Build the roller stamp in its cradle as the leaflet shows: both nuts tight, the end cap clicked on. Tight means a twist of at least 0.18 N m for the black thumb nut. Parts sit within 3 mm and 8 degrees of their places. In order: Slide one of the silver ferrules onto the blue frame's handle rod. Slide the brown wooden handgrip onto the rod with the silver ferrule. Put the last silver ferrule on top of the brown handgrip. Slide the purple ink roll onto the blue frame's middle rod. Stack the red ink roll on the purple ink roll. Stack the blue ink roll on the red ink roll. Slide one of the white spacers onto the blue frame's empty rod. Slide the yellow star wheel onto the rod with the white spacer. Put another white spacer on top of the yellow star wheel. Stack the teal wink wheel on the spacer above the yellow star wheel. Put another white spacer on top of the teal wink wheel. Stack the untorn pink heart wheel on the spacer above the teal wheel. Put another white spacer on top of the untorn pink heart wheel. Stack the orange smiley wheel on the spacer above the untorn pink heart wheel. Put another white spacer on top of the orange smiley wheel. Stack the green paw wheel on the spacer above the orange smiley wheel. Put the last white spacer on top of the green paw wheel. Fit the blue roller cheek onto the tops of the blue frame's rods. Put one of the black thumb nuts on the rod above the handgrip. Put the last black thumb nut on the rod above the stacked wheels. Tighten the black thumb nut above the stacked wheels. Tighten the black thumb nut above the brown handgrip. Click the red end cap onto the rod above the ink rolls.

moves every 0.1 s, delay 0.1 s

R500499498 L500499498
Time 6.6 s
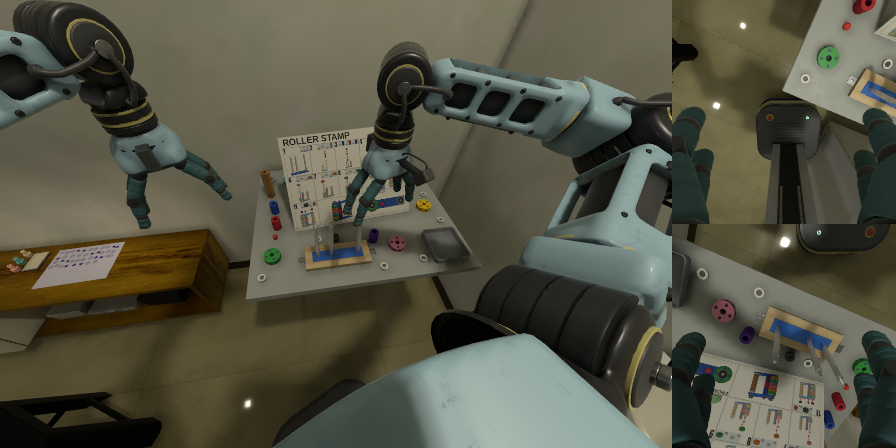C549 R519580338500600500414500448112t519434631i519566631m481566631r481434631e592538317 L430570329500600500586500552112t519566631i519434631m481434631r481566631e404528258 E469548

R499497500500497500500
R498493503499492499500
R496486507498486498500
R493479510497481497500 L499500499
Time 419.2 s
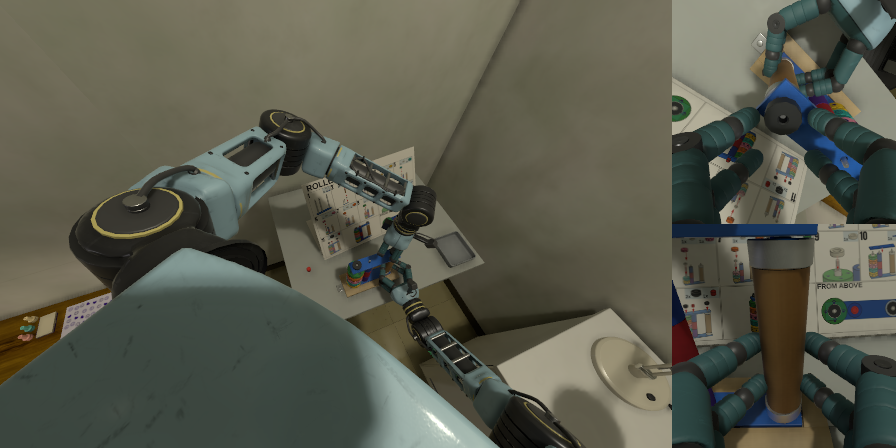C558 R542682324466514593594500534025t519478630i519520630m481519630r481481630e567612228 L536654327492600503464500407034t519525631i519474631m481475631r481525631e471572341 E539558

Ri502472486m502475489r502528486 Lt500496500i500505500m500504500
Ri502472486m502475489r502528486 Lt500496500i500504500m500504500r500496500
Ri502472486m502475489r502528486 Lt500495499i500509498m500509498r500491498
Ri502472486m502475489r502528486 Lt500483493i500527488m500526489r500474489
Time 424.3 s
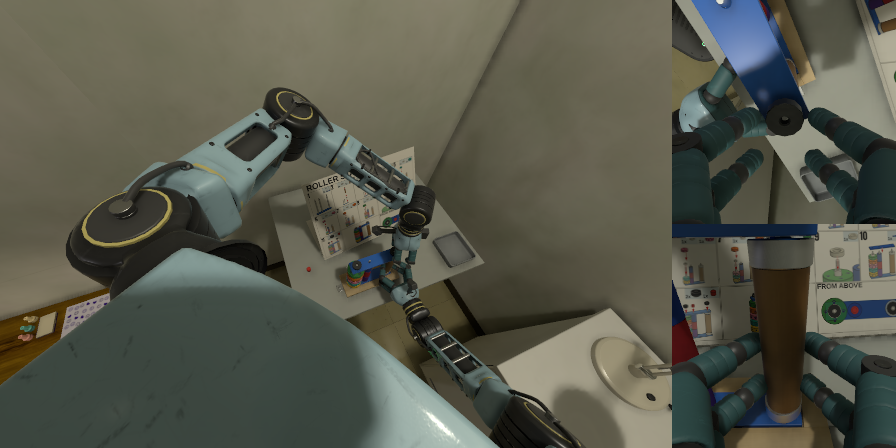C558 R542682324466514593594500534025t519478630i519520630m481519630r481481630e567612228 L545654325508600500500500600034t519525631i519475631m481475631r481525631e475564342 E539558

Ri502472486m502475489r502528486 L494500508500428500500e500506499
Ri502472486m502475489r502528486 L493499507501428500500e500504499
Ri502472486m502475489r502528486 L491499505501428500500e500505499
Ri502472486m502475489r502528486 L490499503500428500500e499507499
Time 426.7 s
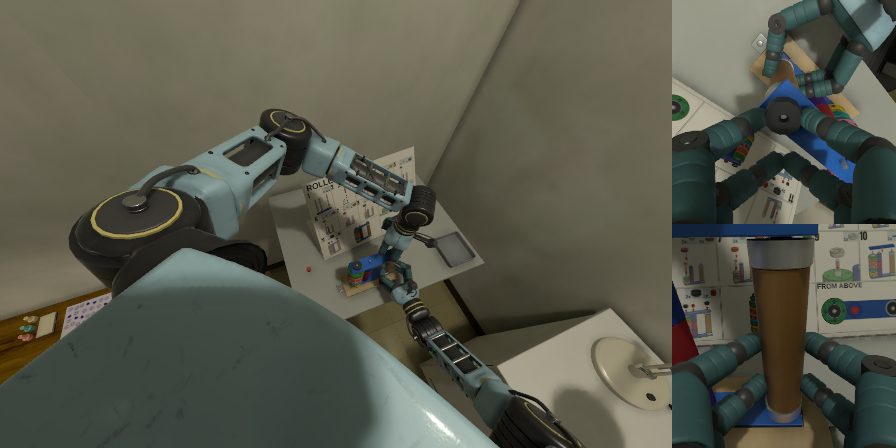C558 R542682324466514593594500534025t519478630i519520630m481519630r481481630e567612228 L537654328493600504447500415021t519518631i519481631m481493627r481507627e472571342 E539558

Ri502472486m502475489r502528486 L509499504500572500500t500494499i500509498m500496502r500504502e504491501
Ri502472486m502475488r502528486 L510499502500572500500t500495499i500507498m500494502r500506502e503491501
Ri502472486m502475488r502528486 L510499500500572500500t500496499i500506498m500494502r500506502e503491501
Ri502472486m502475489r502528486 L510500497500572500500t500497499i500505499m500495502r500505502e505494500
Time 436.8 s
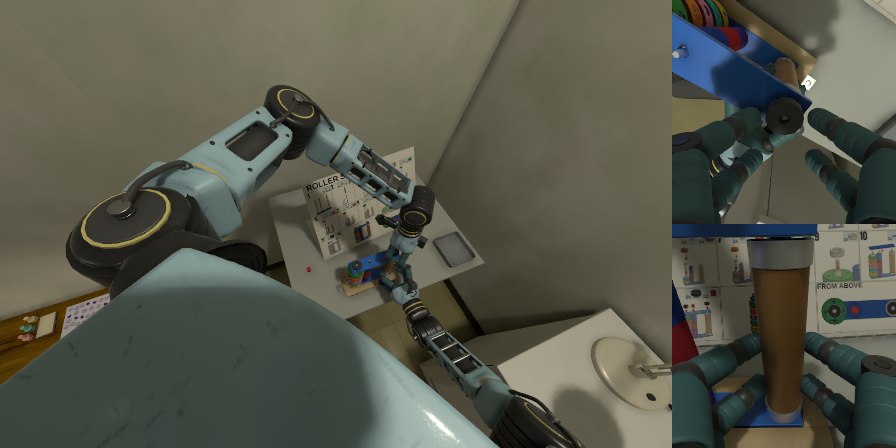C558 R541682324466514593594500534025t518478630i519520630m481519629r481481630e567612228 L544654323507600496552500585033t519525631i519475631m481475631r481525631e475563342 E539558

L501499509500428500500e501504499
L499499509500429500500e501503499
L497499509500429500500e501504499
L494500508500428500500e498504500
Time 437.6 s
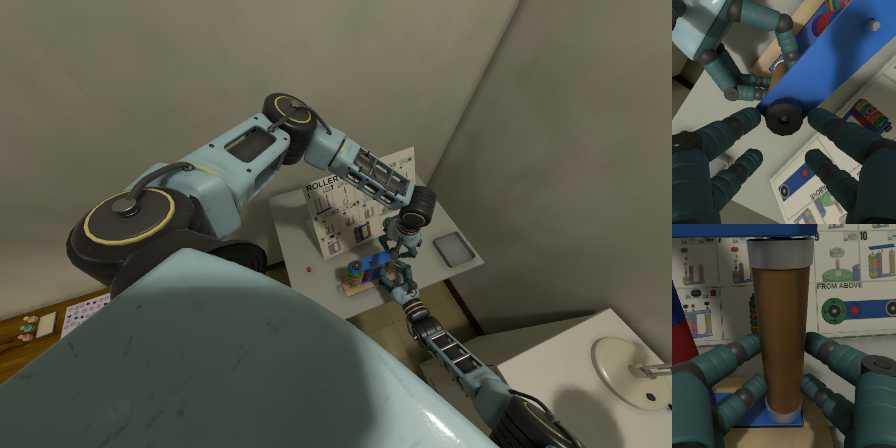C558 R542682324466514593594500534025t518478630i519520630m481519629r481481630e567612228 L542655330503600508408500539033t519525631i519475631m481475631r481525631e474566342 E539558

L489499499500428500500e497508499
L489499497500428500500e497508499
L490500495500428500500e498510498
L491500493500429500500e497510498
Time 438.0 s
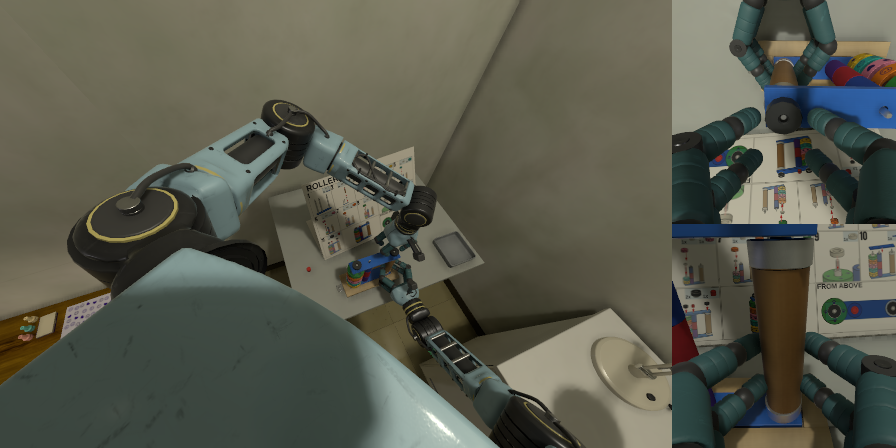C558 R541682324466514593594500534025t518478630i519520630m481519629r481481630e567612228 L539654329496600508410500456033t519525631i519475631m481475631r481525631e473568342 E539558

L493500491500428500500e497510498
L495500490500428500500e497510498
L497500489501428500500e497510498
L499499489501429500500e497510498
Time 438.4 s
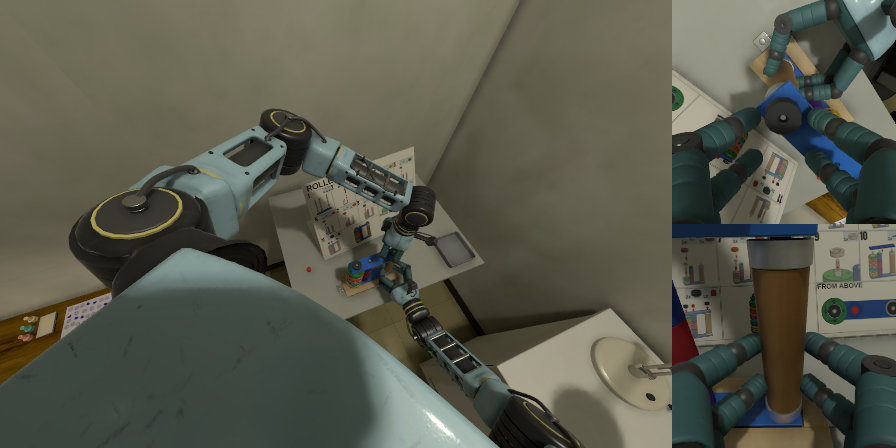C558 R541682324466514593594500534025t518478630i519520630m481519629r481481630e566612228 L536655327492600502475500403033t519525631i519475631m481475631r481525631e472572341 E539558

L500499489500433500500t500496500i500505500m500505500r500494500e497509498
L501499492500452500500
Lt500496500i500505500
Lt500496500i500505500m500505500r500494500
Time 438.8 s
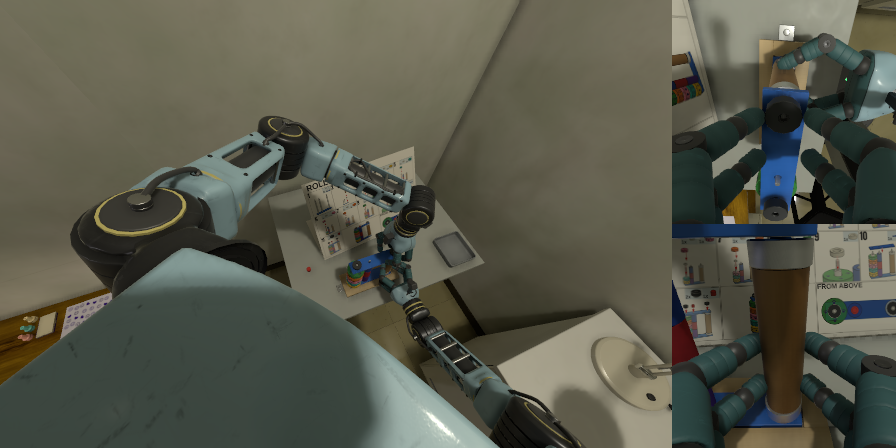C558 R542682324466514593594500534025t518478630i519520630m481519629r481481630e567612228 L537654323492600496544500410027t519522631i519479631m481479631r481521631e470574341 E539558

Lt500496500i500505500m500504500r500494500
L499500499500500500500t500501500i500500499m500504500r500494500
Rt501517494i499471486m499475489r499528486 Lm500504500r500494500
Ri499471486m499475489r499528486 Li500500499m500504500r500494500
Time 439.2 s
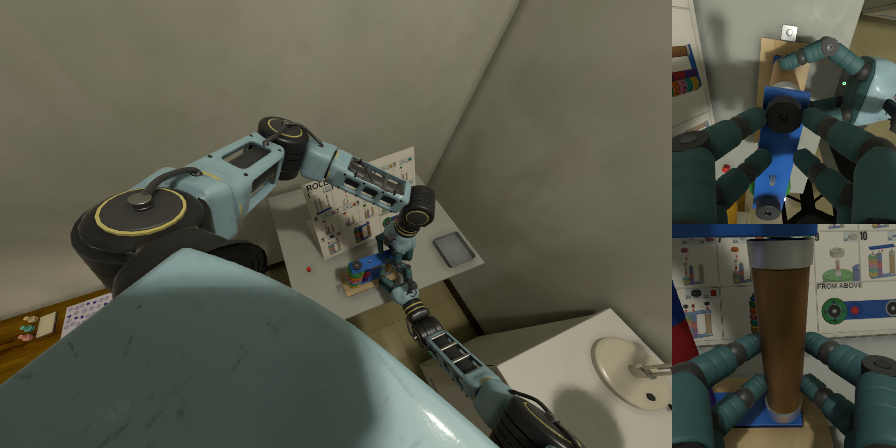C558 R542682324466514593594500534025t518478630i519520630m481519629r481481630e567612228 L537654323492600496547500412025t519521631i519480631m481483631r481515631e470575341 E539558

Ri499471486m499475489r499528486 Lm500504500r500494500
Ri499471486m499475489r499528486 L500499499i500499500m500504500r500494499
Ri499472486m499475489r499528486 Lm500504500r500494499
Ri499472486m499475489r499528486 Lm500504500r500495500
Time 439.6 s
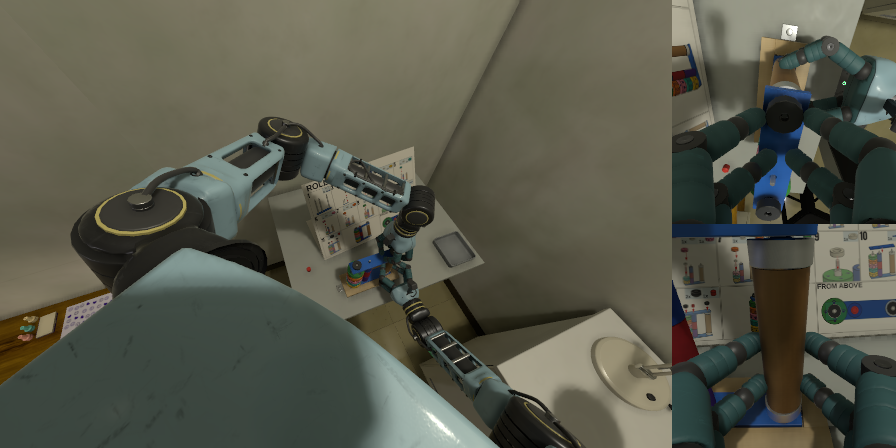C558 R542682324466514593594500534025t519478630i519520630m481519629r481481630e567612228 L537654323492600496547500412026t519521631i519479631m481487631r481508631e470575341 E539558

Lm500504500
Lm500504500
Lm500505500
Lt500494498i500509497m500509496r500490495
Lt500481493i500528488m500526484r500473482
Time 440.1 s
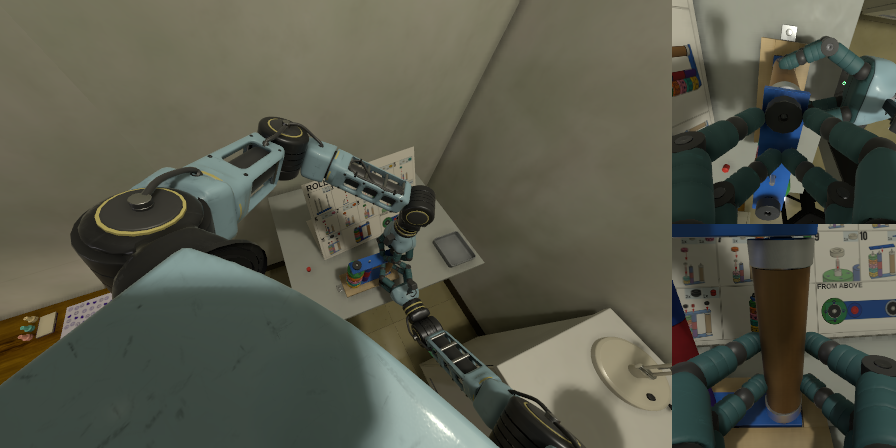C558 R542682324466514593594500534025t519478630i519520630m481519629r481481630e567612228 L537654323492600496547500412027t519521631i519478631m481492631r481505632e470575341 E539558

Lt500499501i500499501m500504500r500499500
Lt500490497i500516495m500518491r500482490
Lt500479490i500533482m500533476r500467475
L499500500500504500500t500470483i500544470m500542462r500458461
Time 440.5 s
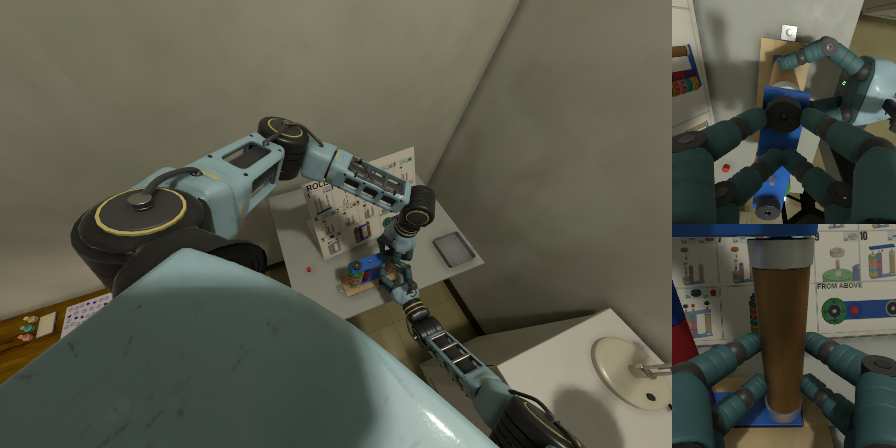C558 R542682324466514593594500534025t519478630i519520630m481519629r481481630e567612228 L537654323492600496547500412021t519518631i519481631m481493631r481504631e470575341 E539558

L498500503500524500500m500541463
L498499506500548500500i500543469m500541463r500458461
L499499509500565500500
L501499510500571500500e506489502
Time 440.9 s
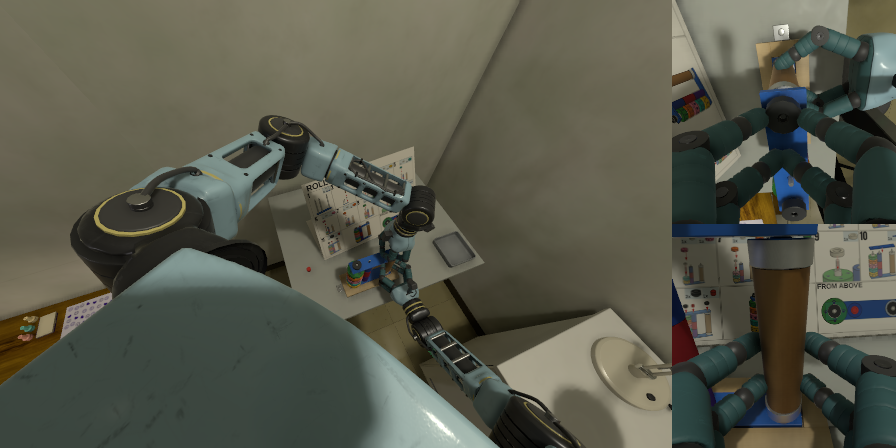C558 R542682324466514593594500534025t519478630i519520630m481519629r481481630e567612228 L536654325491600499515500401019t519517629i519482630m481494631r481503631e471574341 E539558

L503499509500573500500e506488502
L505499508500574500500e506488502
L507499507500574500500e505491501
L508499506499573500500e504491501
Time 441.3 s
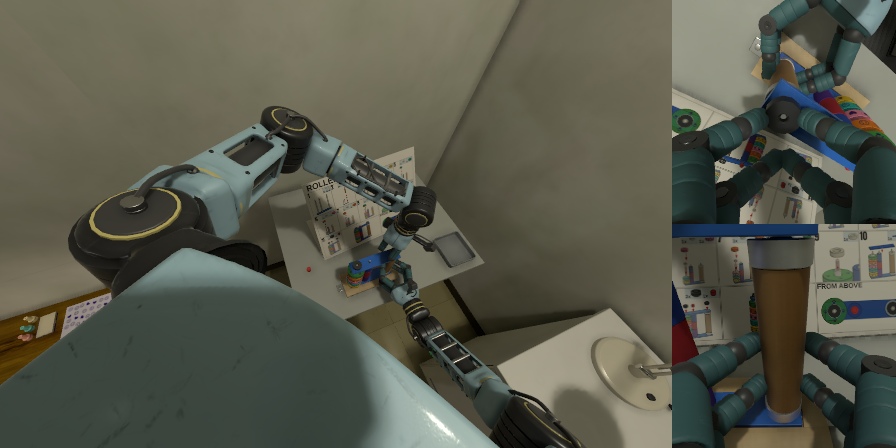C558 R542682324466514593594500534025t519478630i519520630m481519629r481481630e567612228 L537654328493600506434500425019t519517629i519482630m481494631r481503631e472570342 E539558

L509500504499573500500e504491501
L510499501499573500500e504491501
L511499499500574500500e503492501
L510499496500574500500e505494500
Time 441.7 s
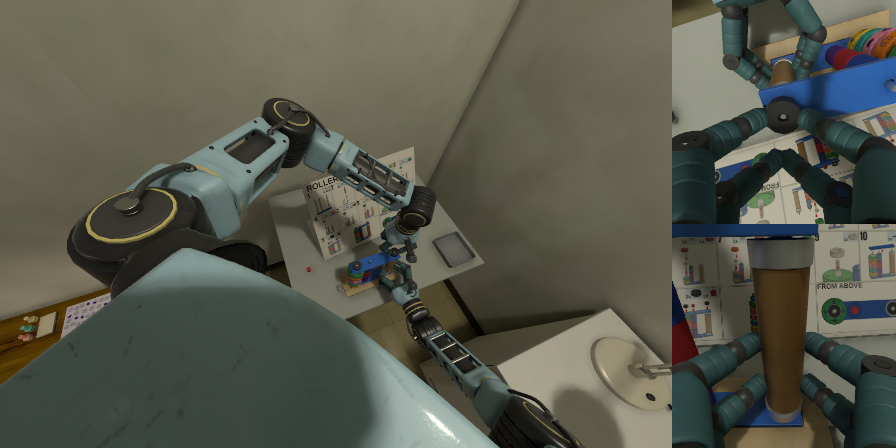C558 R542682324466514593594500534025t519478630i519520630m481519629r481481630e566612228 L541655330500600508400500503019t519517629i519482630m481494631r481503631e473567342 E539558

L509499494500574500500e504494500
L508499492500574500500e504494500
L506499491500574500500e504494500
L504499489500574500500e503495500
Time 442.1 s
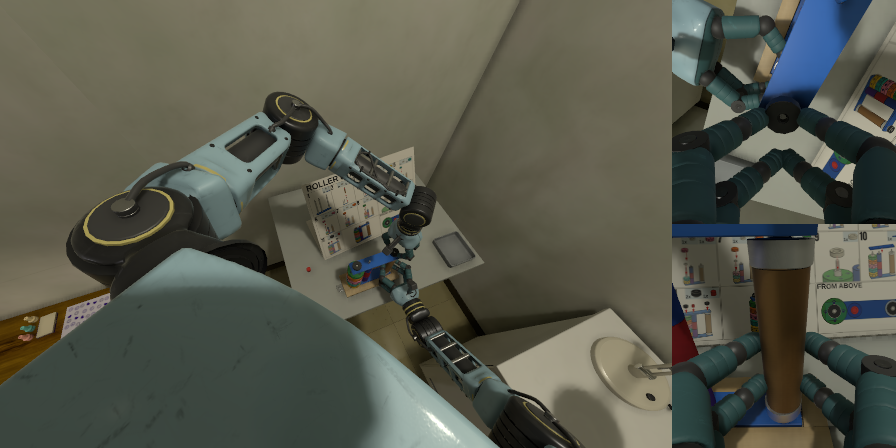C558 R541682324466514593594500534025t519478630i519520630m481519629r481481630e566612228 L544655328507600505439500579019t519517629i519482630m481494631r481503631e474565342 E539558

L501499488500574500500e502496500
L500499489500570500500e501497500
L499499492500550500500e501497500
hold
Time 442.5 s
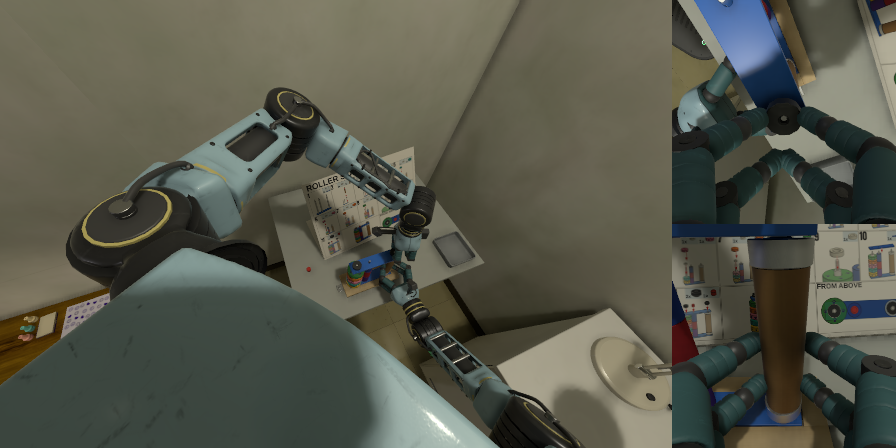C558 R542682324466514593594500534025t519478630i519520630m481519629r481480630e567612228 L545655325508600498518500598019t520517629i519482630m481494631r481503631e475564342 E539558

hold
L499500499500503500500
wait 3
Lt497472485i501543469
Li501543469
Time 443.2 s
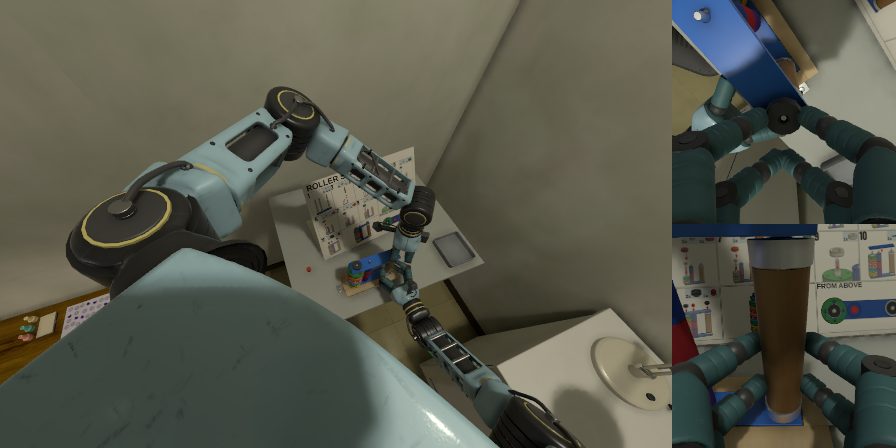C558 R542682324466514593594500534025t519478630i519520630m481519629r481480630e567612228 L545655324508600497530500595019t521517629i519482630m481494631r481503631e475563342 E539558

L498500499i502543469
Li502543469
Li502543469
Li502544469
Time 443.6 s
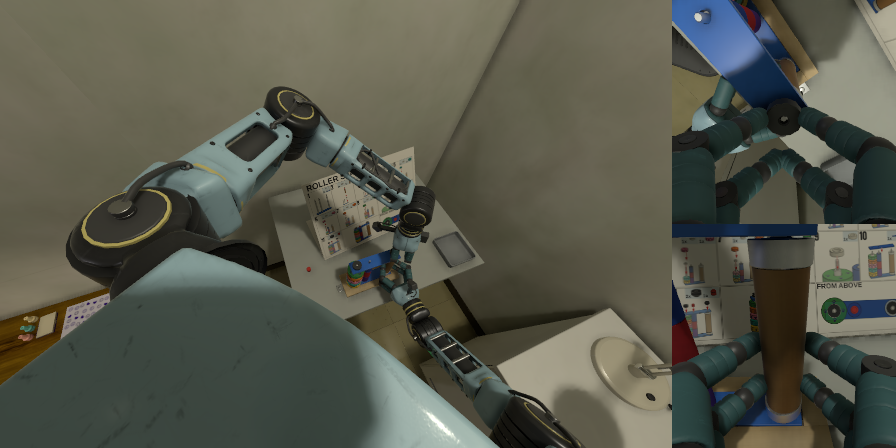C558 R542682324466514593594500534025t519478630i519520630m481519629r481480630e567612228 L545655324508600497530500595019t520517629i519482630m481494631r481503631e475563342 E539558

Li502543468
Lt501475487i502541470
Li502541470
Li502541470
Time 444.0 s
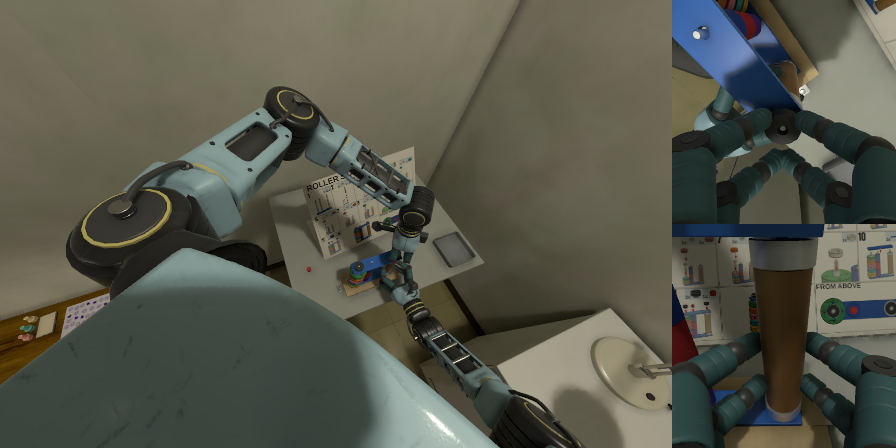C558 R542682324466514593594500534025t519479630i519520630m481519630r481481630e567612228 L545655324508600497532500595015t518515629i519484629m481494631r481503631e475563343 E539558

Li502541470
L501499499500506499500i502541470
L500499496500525499500i502541470
L498499494500545500500t499475487i502541470
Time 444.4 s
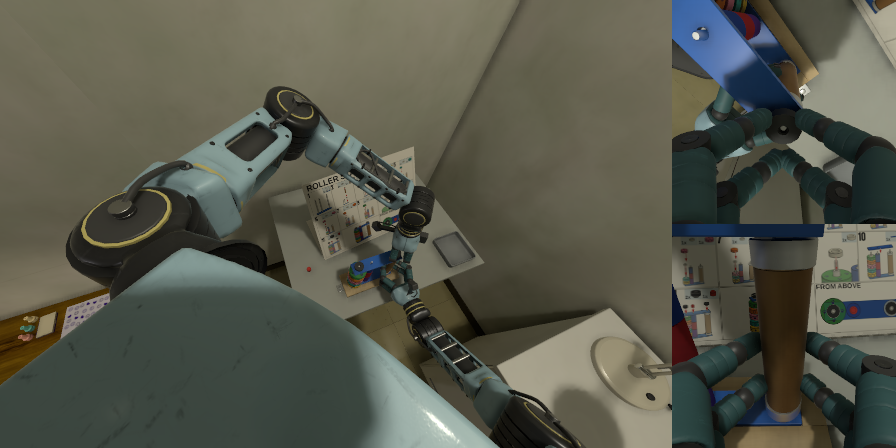C558 R542682324466514593594500534025t519479630i519520630m481519630r481481630e567612228 L545655324508600497533500594014t519515629i519484629m481494631r481503631e475563343 E539558

L496499492500558500500i502540470
L494499493500562500500i502540470e505497499
Ri500472487r500526488 L494500495499564499500t500483490i500528479m500543462r500459462e505497499
Rt499514495i500474488m500475489r500525489 L494500497499558500500t500510506i500488506m500499501r500501501
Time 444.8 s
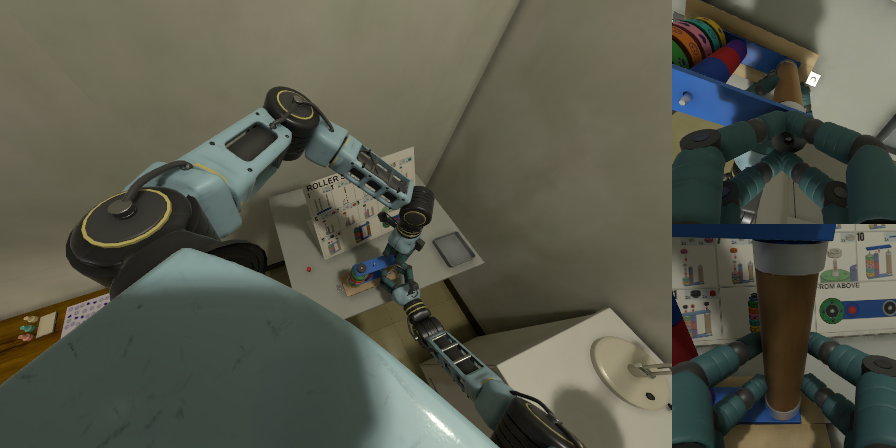C558 R542682324466514593594501534023t519481629i519520630m481519630r481481629e567612228 L543655322505600493580500560000t519505625i519496625m481496630r481502630e475563343 E539558

Rt499513495i500475489m500476490r500524490 L496500498499539500500t500506506i500493506m500498501r500502501
Ri500476489m500477490r500523490 L498500499500519500500
Rt500513495i500477490 Lt499501503i500499503
Lt499498501i500502501
